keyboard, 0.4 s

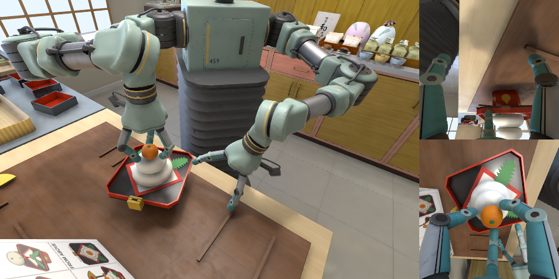R -125 351 371, 0 100 -1, 87 0 50, 51, tips 0 -33 146, 39 6 146, -17 22 144. L 64 456 387, -36 93 10, 19 18 -96, 142, tips 0 82 147, 71 -41 147, -81 -48 141. Base. Camera 515, 3 63 78, 100 -5 0

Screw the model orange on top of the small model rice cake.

R> a1 r3 w3 q9 z2 thumb 0 2 0 index -7 4 0 middle -4 -4 1 L> s1 middle 9 6 5
